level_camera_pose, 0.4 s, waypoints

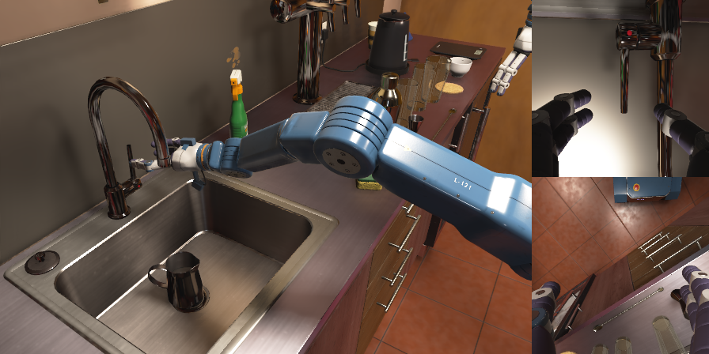R 650 435 1067, 0 100 -1, -92 0 -38, 126, tips 0 -75 146, 12 74 147, -12 74 147. L -275 517 863, -91 18 37, -39 -10 -92, 67, tips 0 45 146, 12 -39 148, -12 -38 149. Camera 1566, -1 56 83, 100 1 0
R663609517500600499408500462126t500500500i500500500m500500500 L431629466409518537461490408067t500500500i500500500m500500500

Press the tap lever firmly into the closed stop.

R663608516500600500408500462126 L450616465409518537461490409083t500506499i500491499m500489498
